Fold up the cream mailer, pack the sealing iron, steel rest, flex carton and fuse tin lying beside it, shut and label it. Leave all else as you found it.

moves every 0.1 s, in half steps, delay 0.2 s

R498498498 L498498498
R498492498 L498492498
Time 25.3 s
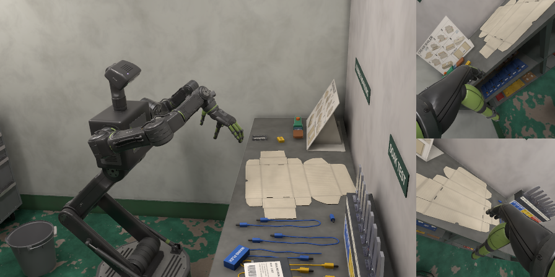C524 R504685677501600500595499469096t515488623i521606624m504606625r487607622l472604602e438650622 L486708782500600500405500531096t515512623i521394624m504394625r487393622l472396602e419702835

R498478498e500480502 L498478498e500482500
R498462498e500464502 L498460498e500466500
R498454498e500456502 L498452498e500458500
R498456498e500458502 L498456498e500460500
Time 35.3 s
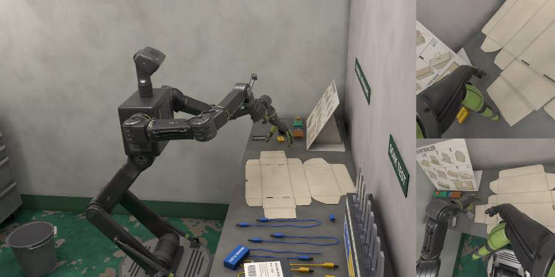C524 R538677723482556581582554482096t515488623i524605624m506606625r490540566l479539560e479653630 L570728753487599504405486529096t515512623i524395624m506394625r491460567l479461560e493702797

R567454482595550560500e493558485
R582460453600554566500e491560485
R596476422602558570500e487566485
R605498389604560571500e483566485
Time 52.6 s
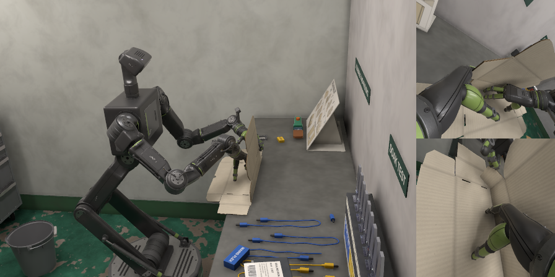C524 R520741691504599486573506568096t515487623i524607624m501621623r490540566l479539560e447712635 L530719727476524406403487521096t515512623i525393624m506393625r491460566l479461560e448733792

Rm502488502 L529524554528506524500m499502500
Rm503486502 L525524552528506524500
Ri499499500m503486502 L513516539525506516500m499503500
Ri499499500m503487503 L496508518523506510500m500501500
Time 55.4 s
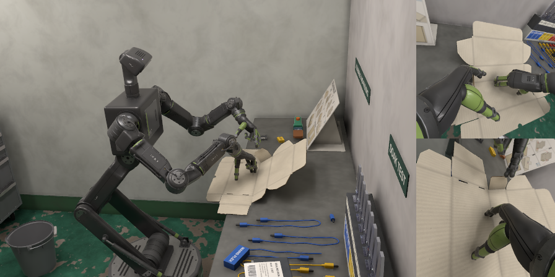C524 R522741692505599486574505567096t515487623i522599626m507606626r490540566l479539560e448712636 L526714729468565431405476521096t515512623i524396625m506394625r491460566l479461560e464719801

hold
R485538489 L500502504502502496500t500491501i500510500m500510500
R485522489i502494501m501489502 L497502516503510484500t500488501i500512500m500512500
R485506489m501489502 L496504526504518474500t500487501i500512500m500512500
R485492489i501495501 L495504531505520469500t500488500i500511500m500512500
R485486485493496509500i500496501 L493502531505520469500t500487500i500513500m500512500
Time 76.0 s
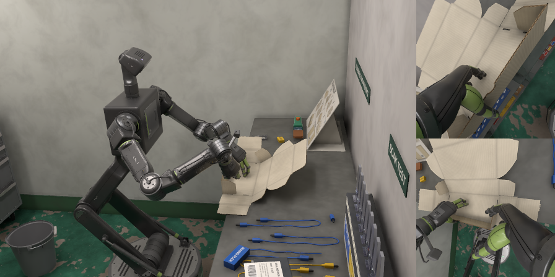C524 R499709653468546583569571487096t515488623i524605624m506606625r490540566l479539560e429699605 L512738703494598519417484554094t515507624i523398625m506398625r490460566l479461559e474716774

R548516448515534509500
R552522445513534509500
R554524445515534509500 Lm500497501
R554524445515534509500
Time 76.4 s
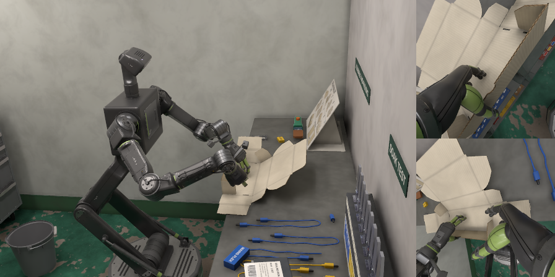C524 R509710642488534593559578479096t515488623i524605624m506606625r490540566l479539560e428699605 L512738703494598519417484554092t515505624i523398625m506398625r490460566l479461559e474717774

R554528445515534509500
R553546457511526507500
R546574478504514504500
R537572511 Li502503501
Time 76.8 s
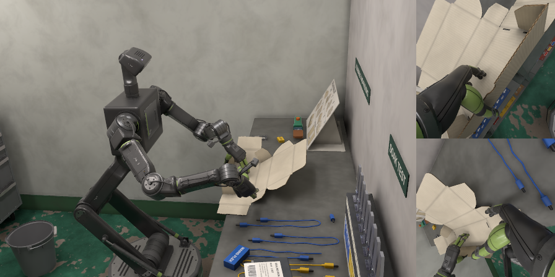C524 R521716630510523597548584475096t515488623i524605624m506606625r490540566l479539560e431700607 L512738703494598519417484554092t515505624i523398625m506398625r490460566l479461559e474717774

R526538546500502500500
R514508551 Lt500499500
R506500528 Li502503501m500496501
hold
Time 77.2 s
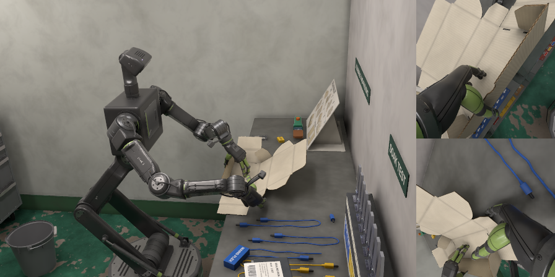C524 R527727633514521597547585475096t515488623i524605624m506606625r490540566l479539560e436703612 L512738703494598519417484554092t515505624i523398625m507398625r490460566l479461559e474717775

hold
Lm499496501
hold
hold
R502500502
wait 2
R500500502498498500500
R486492505493492493500 Lm499495501
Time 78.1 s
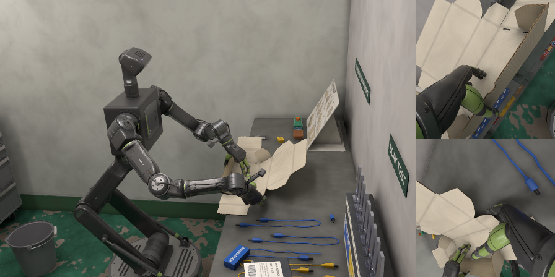C524 R528727636514521597547585475096t515488623i524605624m506606625r490540566l479539560e436704613 L512738703494598519417484554091t516504624i524398625m507398625r490460566l479461559e474717774

R471482511489486483500
R465480515484482477500i499500500
R465484517484480475500 Lt499500501
R470488521484480475500 Lm498495501
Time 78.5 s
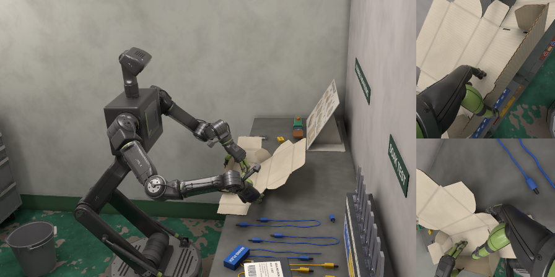C524 R524725637510525596553580473096t515488623i525606624m506606625r490540566l479539560e432705611 L512738703494598519417484554091t516504624i524398625m507398625r490460566l479461559e474717774

R472492524486480475500e469504485
R474496528486480475500i499498501 Lt499497500
R478500530486480475500i499497501
R485504533486480475500i499496501
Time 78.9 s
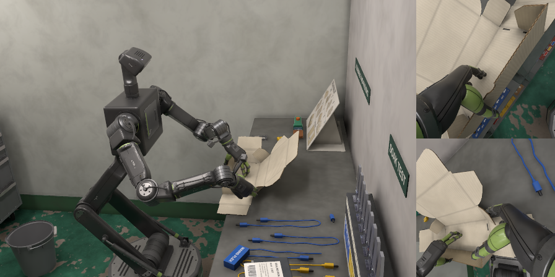C524 R517723641502537593572564473096t515488623i524608623m506606625r490540566l479539560e424706607 L511738703494598519417484554095t515508624i524398625m506398625r490460566l479461559e474717774

R489508535486482475500i499495501
R495512539482486475500
R502518542480490478500i500496501
R512520549479490490500i500495502 Lm499494500
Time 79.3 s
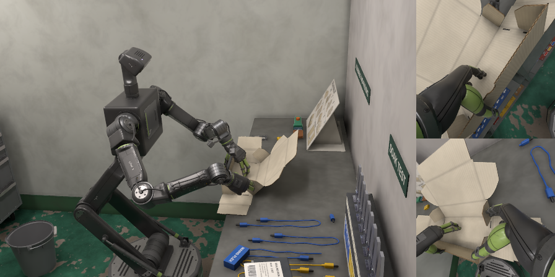C524 R512724649497550587588543479096t515488623i523606624m506606625r490540566l479539560e419709607 L511738703494598519417484554091t515505624i524398625m506398625r490460566l479461559e474717774

R524524550478490502500i501493502
R534532541476490506500 Li502503501
R533530529478492504500i501500500
R507486511494498499500i500506499m500501500
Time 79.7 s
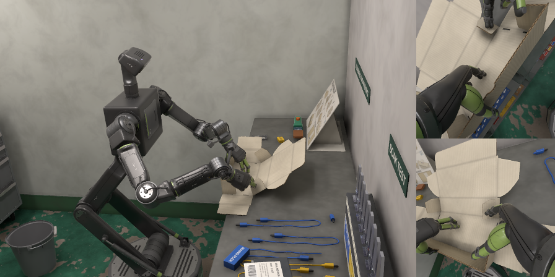C524 R515729658494564577592534479096t515488623i523599626m506606625r490540566l479539560e423710609 L511738703494598519417484554092t515504624i524397625m506397625r490460566l479461559e474717775

R484440495511506493500i500507499
R487434483523510488500 Lt500500501
R506450477529510487500 Lm499495501
R524470474533510489500
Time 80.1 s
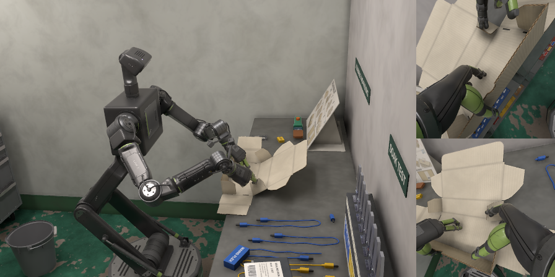C524 R515726660495566575592532479096t515488623i524604625m506606625r490540566l479539560e425709610 L511738703494598519417484554092t515504624i524398625m506397625r490460566l479461559e474717774

R536486471533510489500i500502499
R546508470533510491500
R552524473530510493500
R537522485518506496500 Li502504501
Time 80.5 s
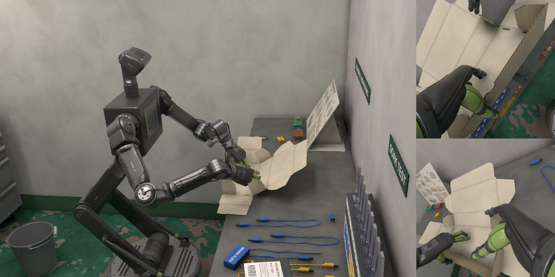C524 R520717654507544590594528479096t515487623i523603625m506606625r490540566l479539560e422712610 L511738703494598519417484554096t515508624i524397625m506397625r490460566l479461559e474716774

Lm499496501
R504500500500502500500
hold
Lt500496500
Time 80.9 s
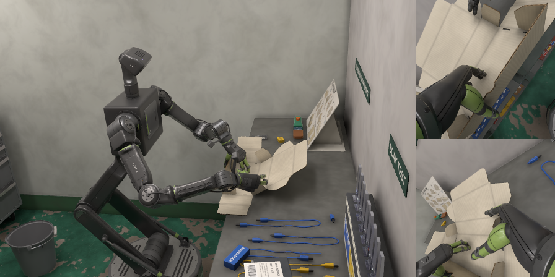C524 R526720651511533594594528479096t515488623i523602626m506606625r490540566l479539560e424715615 L511738703494598519417484554095t515508624i524398625m506398625r490460566l479461559e474716774

R506504501t500510502i501494500m500492500
R510510501i501491500m500488500
R514514501m500488500
R516516499t500505500i500498499m500495500
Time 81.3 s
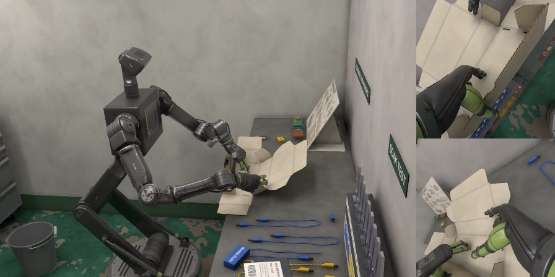C524 R526720651512533594594528478096t515489623i523601626m506605625r490540566l479539560e424715615 L512738703494598519417484554093t515506624i524398625m506398625r490460566l479461559e474716774

R516514499i500499500m500497500 Lm498495501
R514516499t500503500
R508514501500500500500t500504501i500497501m500496500r500500499l500500499
R490510505500500498500t500501500i499500500m500499500r499500500l500499500
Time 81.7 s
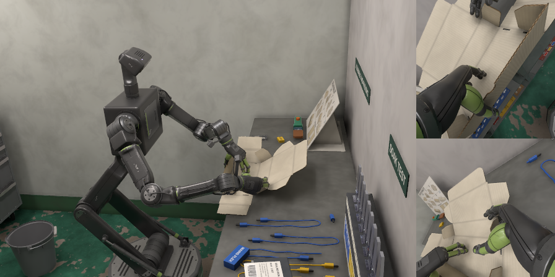C524 R528723650512533594594528478079t515499625i524593625m506594625r490540566l479539560e426716616 L511738703494598519417485554091t516504624i524398625m506398625r490460566l479461559e474717774

R475504508500500496500t500503500i500499500m500498500r500500499
R467496509499500492500t500509500i500497500m500496500r500501498l501500498
R463492509497500490500t500499500i500501500m500501500r500500499l501500499
R461496511497500492500r500500501l501500500
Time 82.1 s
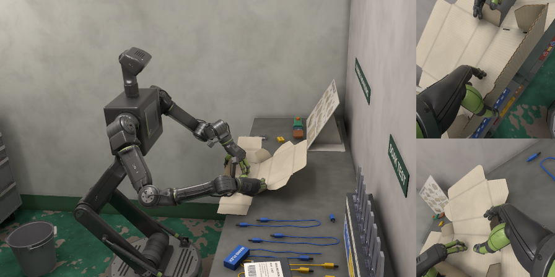C524 R525725651513533594594525478074t515503625i524591626m507592625r490540566l478539560e423717616 L512738703494598519417485554091t516504624i524398625m506398625r490460566l479461559e474717774

R461500513497500492500l500500501 Li502503501
R461506511499500492500m498498500
R461510511499500494500m497496500
R459516514497500494500m497495500
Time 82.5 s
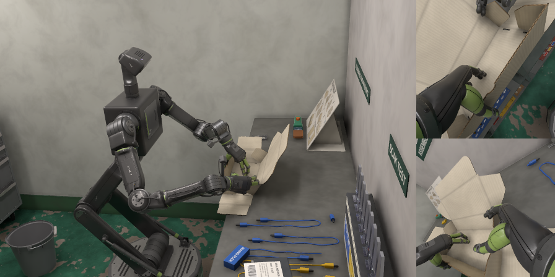C524 R516723654516534593596516478078t515501625i524592626m508596625r490540566l479539559e413720614 L511738703494598519417485554091t516504624i524398625m506398625r490460566l479461559e474717774

R465522513497500492500m496494500 Lm499495501
R481526508497500488500m496494501
R492528505497500484500m495494501 Lt499500500m499495501
R498530504496500482500
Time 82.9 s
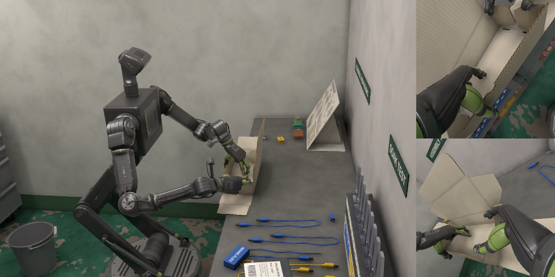C524 R508724656519535592597506477078t515501625i524593626m509595624r490540566l479539559e403723614 L511738703494598519417484554092t516504624i524398625m506397625r490460566l479461559e474717774

R498530504497500486500m494495501e485516517
R500526502500500496500t499499500i500501500
Rt497506500i500498500m497494500r500500499
Rt496514500i500494500m498491499r500500497l500500498
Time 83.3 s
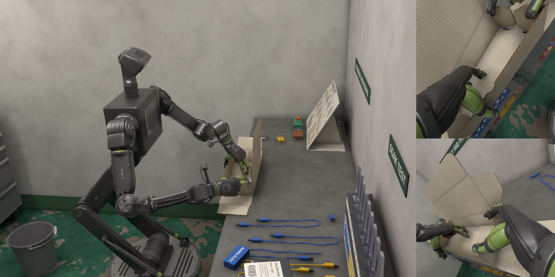C524 R508726656525534591597491477077t518501625i524593626m508594625r490540566l479539559e399727619 L511738703494598519417485554092t516505624i524398625m506397625r490460566l479461559e474717774

Rt496523499i499489500m498487499l501500497
Ri499490500r500500497
Rt496510499i500496500m497491500r500500497l501501497 Li501503501
Rt496498500i500502500m496495501
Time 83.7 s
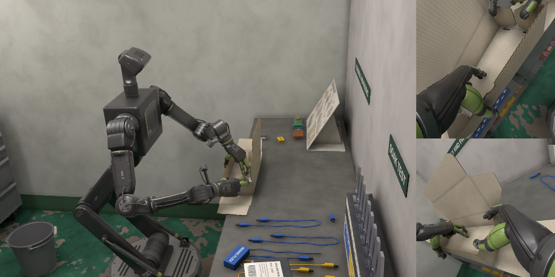C524 R507727656525534591597490477058t520515625i523585626m510591624r490540563l479539557e399727619 L511738703494598519417484554092t515504624i524398626m506398625r490460566l479461559e474717774

Rt496492500i501505500m496497501r500500497l500500498 Lt500502501
Rt495490500i500506500m496498501r500500497l500500498 Lt500504500
Rt495490500i500505500m496499500 Lt500503500
Rt495490500i500504500r500501499l500501499 Li501502500
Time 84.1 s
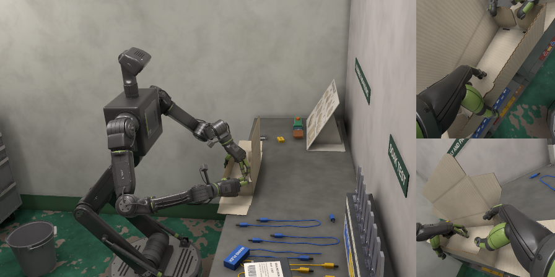C524 R508727656525534591597490477056t520517625i523585626m510591625r490540561l479540555e399727619 L511738703494598519417485554092t515506624i524398626m506398625r490460566l479461559e474717774

Rt495490500m496499500r500502501l500501501 Lm499496501
Ri500502500r500501502l500500502
Rt495491499m496499500r500500503 Lt500496500i500500499
Rl501499502 Lt500495501i500499499
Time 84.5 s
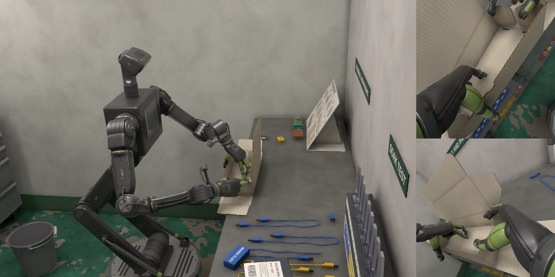C524 R508727656525534591597490477065t520512625i523590626m510593625r490541559l478540554e399727619 L511738703494598519418484554096t515511623i524400626m506397625r490460566l479461559e474717774

Rr500500502l501500502 Li500499499
Ri500501500r500500502 Lt500495501i500498498m499497502
Rt495493500m496497501l500500502 Lt500494502i500496498
L501512512t500494502i500507498m500512501
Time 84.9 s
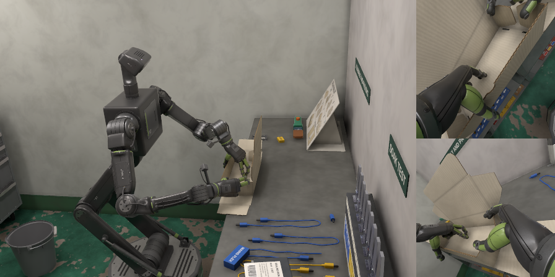C524 R508727656525534591597491477069t520509625i523591626m510595624r490541562l479540556e399727619 L511738703494598519418485554096t515510623i524401626m506397625r490460566l479461559e474717774

Rr500500501 L501470512t499496501i500507499e532462497
Rt495495499 L503432516505502512500t499498501i500508499m500512500e543448504
R497518506t495501499i500498499m496495500 L506408524496508504500t499500500i500511500m501511499e533456511
Rt495509500i500496500m496492500r500500499l500500499 L505424538490514499500i500513500m501511500e515476535
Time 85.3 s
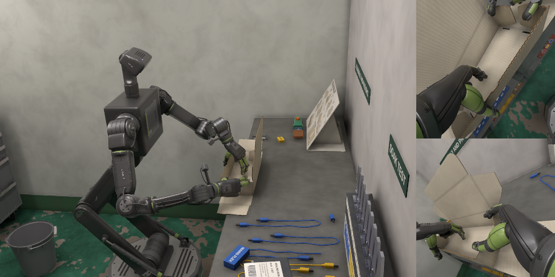C524 R508727656525534591597491477075t521504625i523592626m510596625r490541564l479540558e399727619 L511733704491597521418480554083t515505624i524407625m506407626r490460566l479461559e476714775

Rt495516500i500493500m496489500r500500497l500500498 L508450551484520495500t500501500i500512500m500512500
R496518504500498504500t494510500i500497500m496492500 L513468559479524494500t500492501i500502500m500503500
Rt494502500i500501500m496495501r499500497l501501498 L513476561477524492500t501470500i499509499m500510497r500500498l500499498
Rt494496500m496498501r499500497l501501498 L513476563477526492500t500491500i500504500m500504500r501500500l500500501
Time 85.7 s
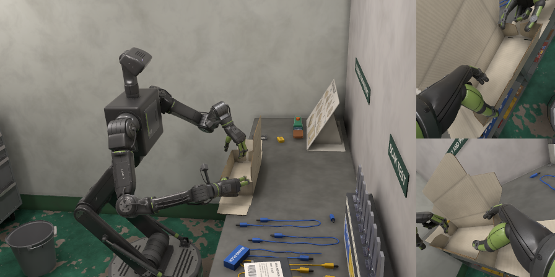C524 R508727656525534591597491477066t522509625i523588626m510593624r490541563l479540557e399727619 L512720711494599515424486563072t515506625i524419625m506418626r490460566l479461559e480708783

Rt494494500i500503500m496499501l500501498 L516474567479526492500t500496498i500503500l500500501
Rt494495500i500503500r500501499 L520472575481528492500t500497498r500500501
Rt494496500r500501501 L523468584483530493500t501488499i500506499m500506499r500500499l500500499
Rt494497499m496498500r500500502l501499501 L526468590485528493500t502468494i499516497m499516495r500500497l501500497
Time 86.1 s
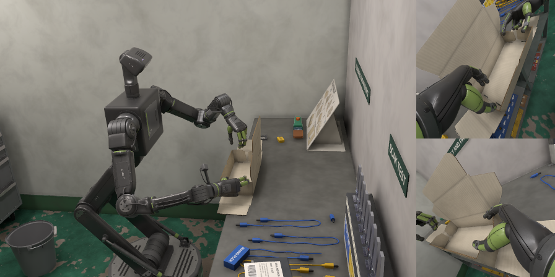C524 R508727656525534591597490477067t521509625i523588626m510593625r490541559l479541554e399727619 L516714725502600499438503578052t515491625i523425625m506424625r491460566l479461559e473709801

Rm496498500r500499503l501499502 L528470592487528493500t500495500i500501500m500502500r499500500l501500500
Rt493498499l501499502 L528484592490526495500t499505501i500493501m500494502r500500501l500500501
Rt493499500i500501500r500500502l500500502 L528506592492520497500
Rr500500502l500500502 L530524592492514497500r500500501
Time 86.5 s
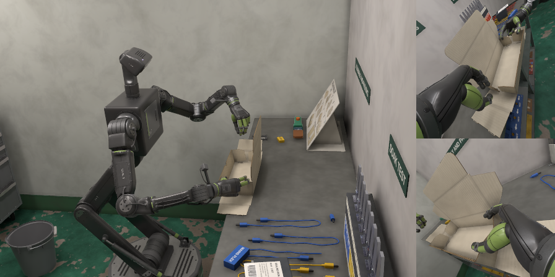C524 R508727656525534591597491477074t522504625i524591626m510594625r490541561l479540555e399727619 L521707744506599486457515589019t516469622i523434624m506434623r490460564l479461558e466705817

Rt493500500 L530530592494512499500t500503500m500498500
Rm496498501 L528538588496510498500
R496518500r500500501 L525548580496510496500
L519564557496508498500
